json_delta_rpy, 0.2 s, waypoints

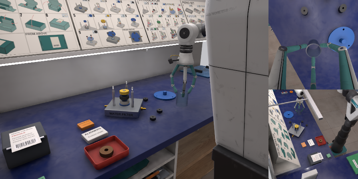R 486 -441 71, 0 0 -100, 67 -74 0, 56, tips 0 -33 200, 30 18 200, -30 18 199. Base. Camera -56 272 408, 75 -56 -35, -60 -80 -2

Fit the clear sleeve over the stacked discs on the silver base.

{"arm": {"position": {"x": -0.1, "y": 0.0, "z": 30.6}, "grip": 0.22, "thumb": {"thumb_x": 0.0, "thumb_y": 14.5, "thumb_z": -3.3}, "index": {"index_x": -18.3, "index_y": -11.0, "index_z": -5.1}, "middle": {"middle_x": 17.6, "middle_y": -10.4, "middle_z": -4.3}}, "base": {"forward": 0.6, "left": 0.3, "turn_left": 0.0}}
